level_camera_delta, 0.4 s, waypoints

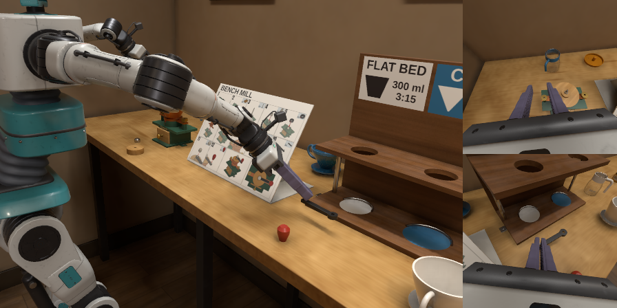R 203 420 868, 71 71 -5, -6 0 -100, 4. L -293 239 1534, 51 71 48, 69 0 -73, 38. Base. Camera 492, 1 34 94, 100 -3 0

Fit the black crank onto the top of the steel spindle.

R495387573500487500496 L500500500 B500500500
